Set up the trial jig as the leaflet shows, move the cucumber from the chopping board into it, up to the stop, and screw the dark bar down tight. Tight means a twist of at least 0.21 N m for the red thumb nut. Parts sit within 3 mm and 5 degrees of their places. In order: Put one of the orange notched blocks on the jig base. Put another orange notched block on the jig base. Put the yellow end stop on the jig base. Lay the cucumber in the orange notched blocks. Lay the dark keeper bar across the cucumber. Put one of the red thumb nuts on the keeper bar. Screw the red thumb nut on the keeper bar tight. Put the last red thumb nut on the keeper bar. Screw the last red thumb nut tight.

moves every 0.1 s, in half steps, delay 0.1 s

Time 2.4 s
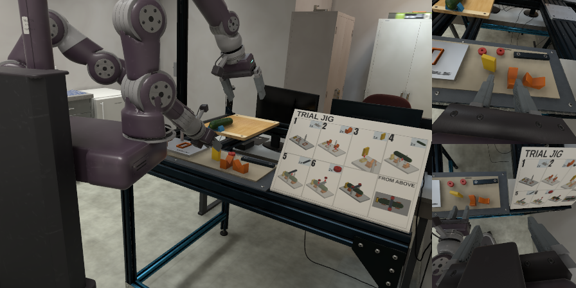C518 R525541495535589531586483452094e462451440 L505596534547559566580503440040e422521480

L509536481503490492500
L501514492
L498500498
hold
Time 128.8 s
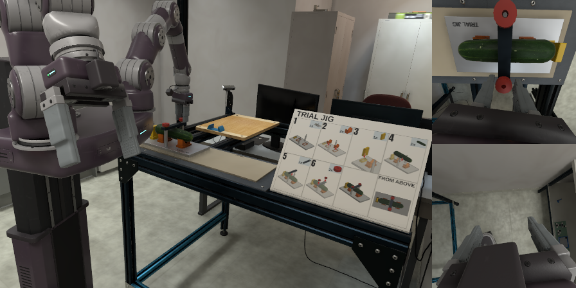C518 R463540352530589465450483415094e409453417 L464589609500600501421499561038e452479566

L501498496498390500500
L500498498500390500500
L500498498500390500500
L498498498500392498500
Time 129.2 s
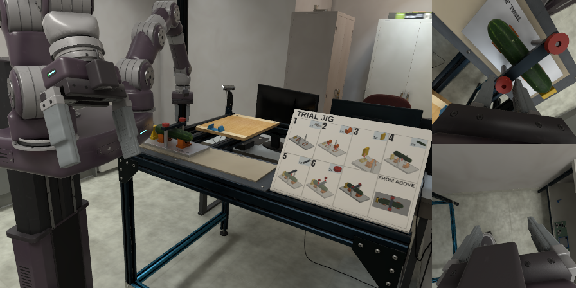C518 R463540352530589465450483415094e409453417 L464589609499600500400499493038e452479566

L498498498500392498500
L500498498500390500500
L500498498498390500500
L500498498500390498500
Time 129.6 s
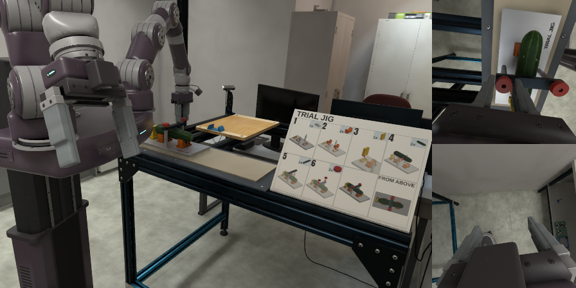C518 R463540352530589465450483415094e409453417 L464589609500600499446500416038e452479566

L500498498500390500500
L500498498500390500500
L500498498500390500500
L498496498500390498500
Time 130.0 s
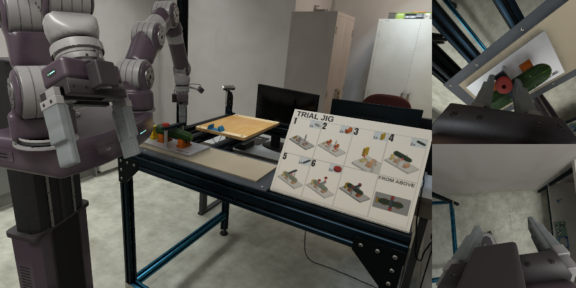C518 R463540352530589465450483415094e409453417 L464590609501600500526500403038e452479566

L498496498500392498500
L500498498500400500500
L501498496500436500500
hold
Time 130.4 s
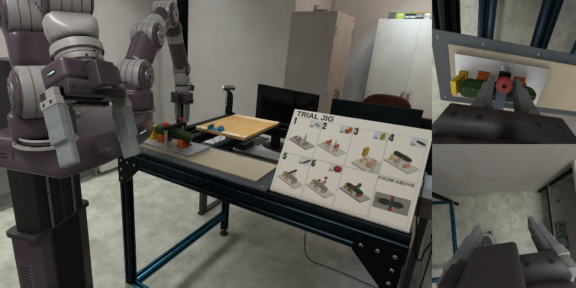C518 R463540352530589465450483415094e409453417 L464589609501600501582499442038e451479566

hold
hold
L500500500500500500482
L500500502500508500500
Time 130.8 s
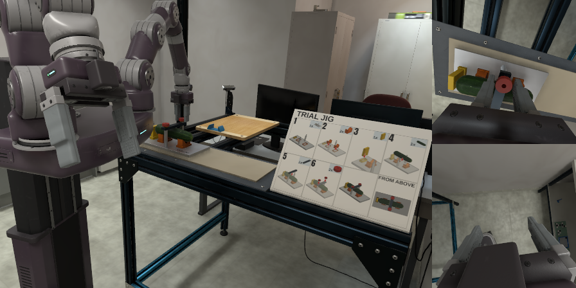C518 R463540352530589465450483415094e409453417 L464589609501600501587499451036e451479565

L500500500500546500500
L500500500502586502500
L500500500502606502500
L500498500502610500500
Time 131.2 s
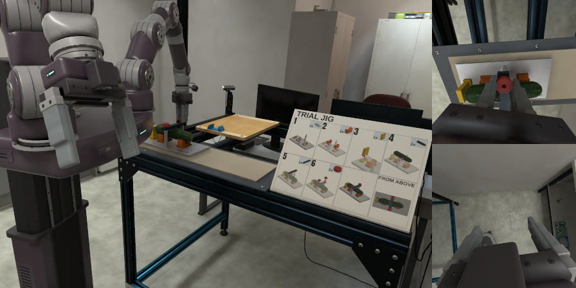C518 R463540352530589465450483415094e409453417 L464589609501600501567500425030e452479566

L500498500504610501500
L500498500504610501500
L500498500504610501500
L500498500504610501500
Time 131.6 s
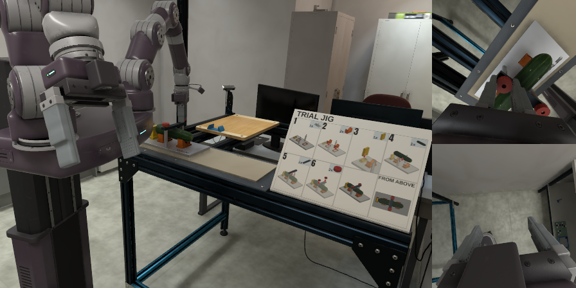C518 R463540352530589465450483415094e409453417 L464589609501600500480501402030e451479566

L500498500506610501500
L500498500506610501500
L500498500504610501500
L500498500502610500500
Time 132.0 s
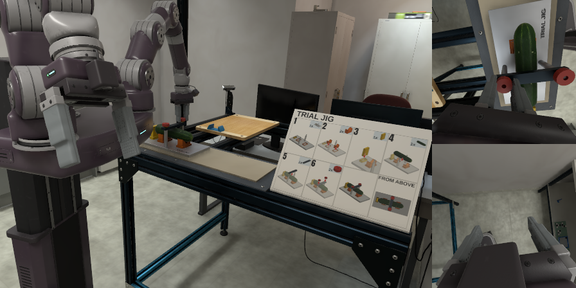C518 R463540352530589465450483415094e409453417 L464589609501600501420502440030e451479565

Re498500500 L500498500504608501500e501496506
L500498500504610501500
L500498500504610501500
L500498500504608501500
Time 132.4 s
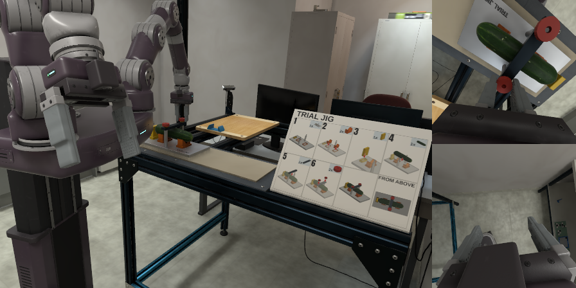C518 R463540352530589465450483415094e409453417 L464590609502600501402501519030e451479566

L500498500504610503500
L500498500504608503500
L500498500504608503500
L500498500504610503500
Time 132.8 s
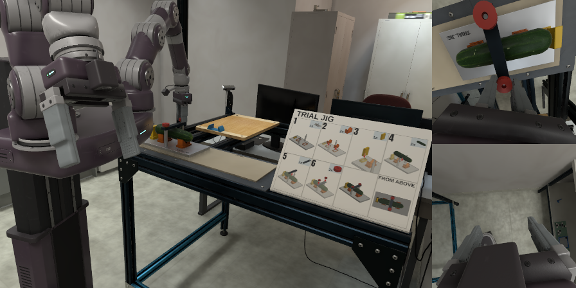C518 R463540352530589465450483415094e409453417 L464590609502600501447501585030e451479566

L500498500504610501500
L500498500504610501500
L500498500506608501500
L500498500506608501500
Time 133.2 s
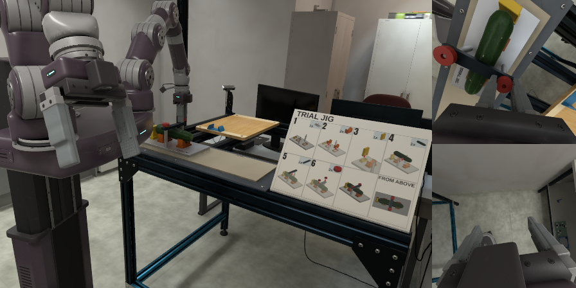C518 R463540352530589465450483415094e409453417 L464590609502600500536500593030e451479566

L500498500504610501500
L500498500504610501500
L500498500504608501500
L500498500504602501510
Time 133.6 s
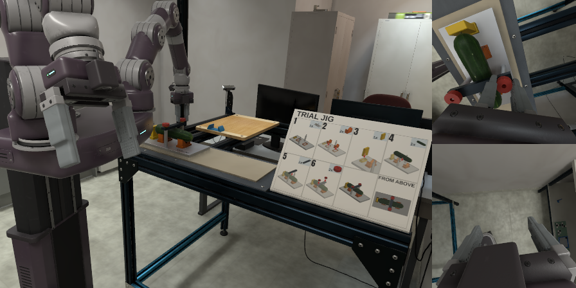C518 R463540352530589465450483415094e409453417 L464590609501600500593499537030e452479566

L500498500504564499508
L500498500502522498500
hold
L498498498500492500500
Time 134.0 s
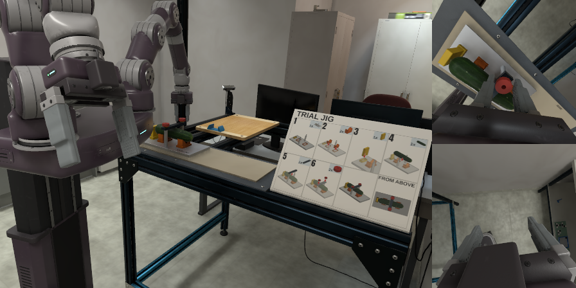C518 R463540352530589465450483415094e409453417 L464590610502600501600498498038e451479566

L499498496500452500500
L501498496498412500500
L500498498498394500500
L500498498498390498500
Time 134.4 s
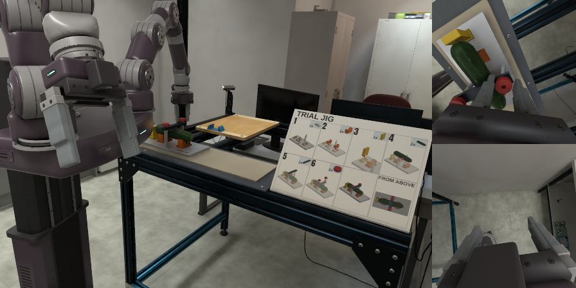C518 R463540352530589465450483415094e409453417 L464590610501600501591498541038e451479566

L500498498498390498500
L498498498498390500500
L498498498498390500500
L500498498498390498500
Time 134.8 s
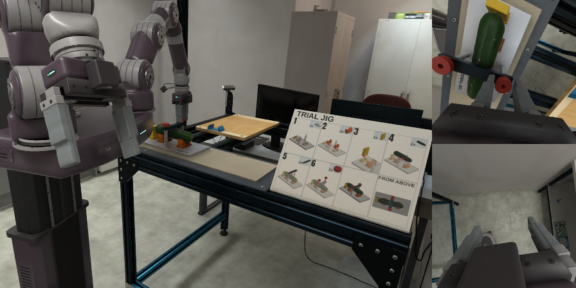C518 R463540352530589465450483415094e409453417 L464590610502600501531499595038e451479566

L500498498498390498500
L500498498498390498500
L500498498496390497500
L501498496496390499500
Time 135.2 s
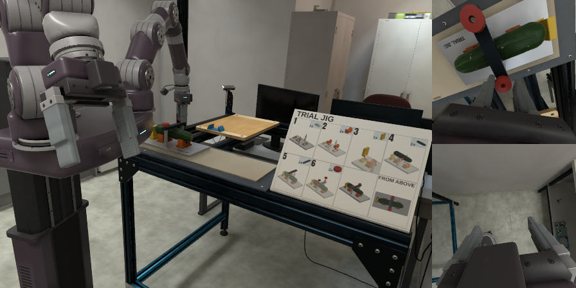C518 R463540352530589465450483415094e409453417 L464590610502600502460499592038e451479566

L498498498498390500500
L498498498498392498500
L500498498498390498500
L500498498498390498500
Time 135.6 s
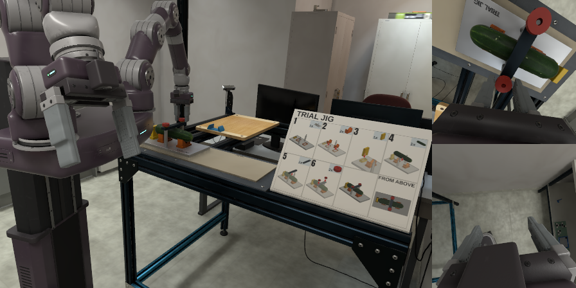C518 R464540352530589465450483415094e409453417 L464590610502600502405501533038e451479566

L500498498498392500500
L498498498498392500500
L499498496498390498500
L501498496498390498500
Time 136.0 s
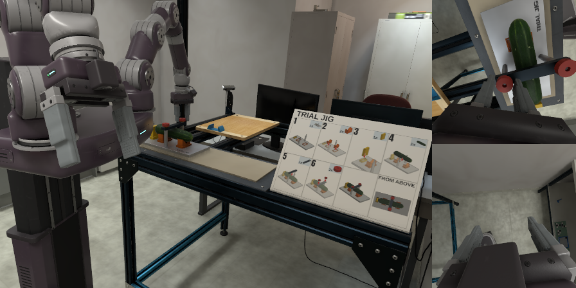C518 R463540352530589465450483415094e409453417 L464590610501600502418502443038e452479566

L500498498498392498500
L500498498498392498500
L498498498498392500500
L498498498498390500500
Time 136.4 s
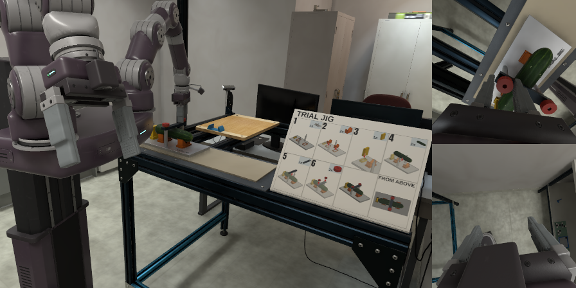C518 R463540352530589465450483415094e409453417 L464590610501600501486501401038e451479566

Re500500500 L500498498498390498500e501496506
L500498498498392498500
L501500496498390500500
L501498496498398500500
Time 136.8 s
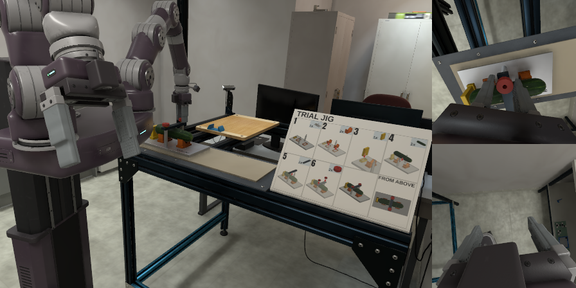C518 R463540352530589465450483415094e409453417 L464590610501600501563500423038e452479566

L500496498500436500500
L498496498
hold
hold
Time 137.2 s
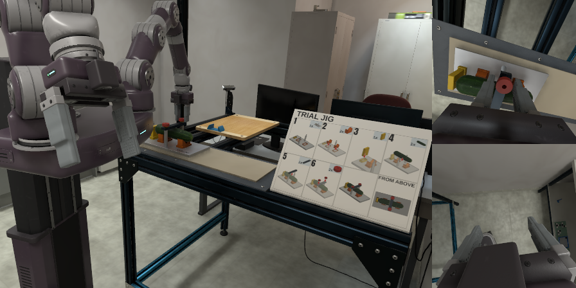C518 R463540352530589465450483415094e409453417 L464590610501600501588500453038e452479566

L500498498500500500482
hold
hold
L498500498
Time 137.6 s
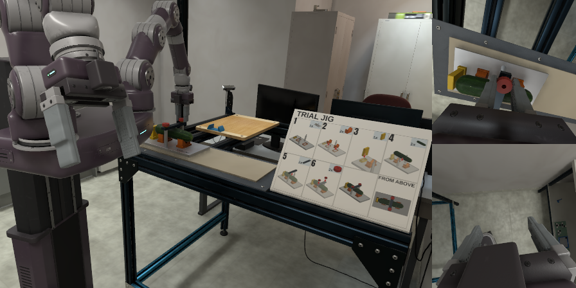C518 R464540352530589465450483415094e409453417 L464590610501600501588500453030e452479566

L498500498500508500500
L498500498500546500500
L498500498502588500500
L498500498502606500500
L498500498502610500500
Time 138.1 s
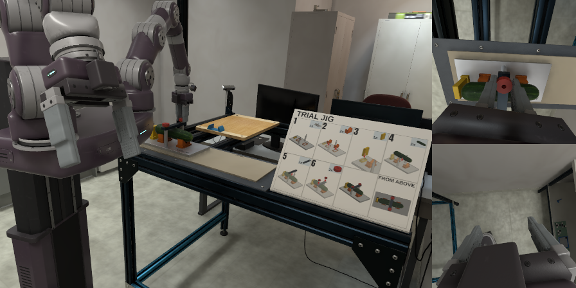C518 R464540352530589465450483415094e409453417 L464590609501600500568500426030e452479566

L498500498502610500500
L498498498504610503500
L498498500504612503500
L498498500502612500500
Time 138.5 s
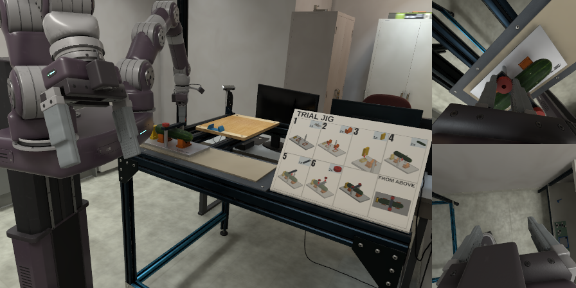C518 R464540352530589465450483415094e409453417 L464590609501600500492500400030e452479566

L498498500502610500500
L498498500504610501500
L498498500504610501500
L498498500502610500500
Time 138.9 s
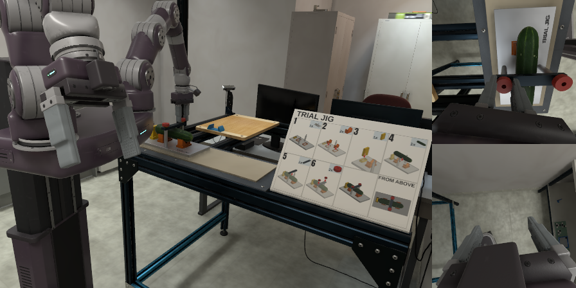C518 R464540352530589465450483415094e409453417 L464590609501600500427500432030e452479566

L500498500502610500500
L500498500504610501500
L500498500504610501500
L500498500502610500500
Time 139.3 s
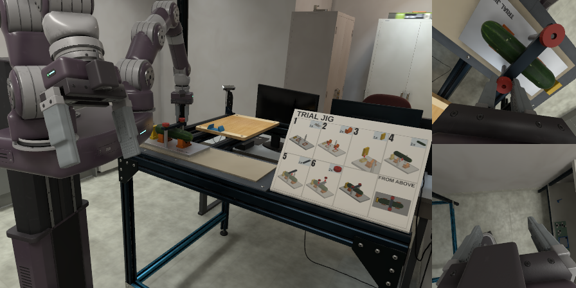C518 R463540352530589465450483415094e409453417 L464590609501600501402501518030e452479566

L500498500502610500500
L500498500504610501500
L500498500504610503500
L500498500504608503500
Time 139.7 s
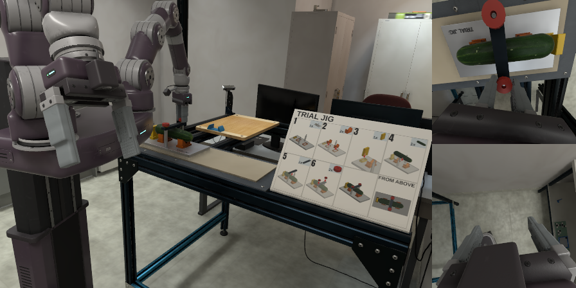C518 R463540352530589465450483415094e409453417 L464590609501600500447500585030e451479566

L500498500504608501500
L500498500504610501500
L500498500504610501500
L500498498504610501500
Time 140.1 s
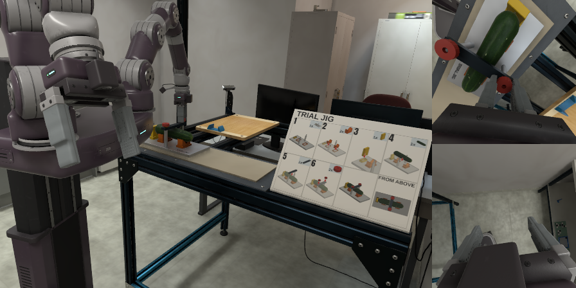C518 R463540352530589465450483415094e409453417 L464590609501600500526500597030e451480566

L500498498504610501500
L500498498504610501500
L500498498504610501500
L500498498502602500510
